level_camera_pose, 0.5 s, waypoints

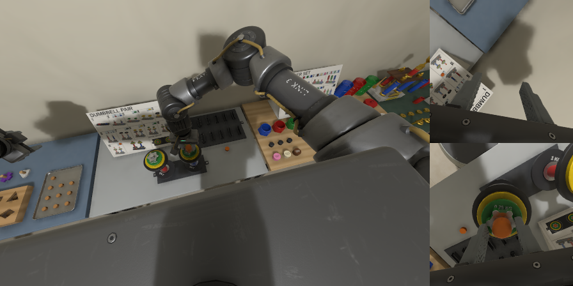R -124 602 299, 0 100 1, -100 0 2, 42. L -706 471 261, -44 71 56, -57 -70 44, 61. Base. Head -14 62. Camera 860, 0 88 47, 100 0 0
R469651325500600501400500502042 L324618315456571556443430544061 B500500500 E500500

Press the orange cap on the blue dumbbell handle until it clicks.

R469645325500600500400500502042 L324618315457571556443430544061
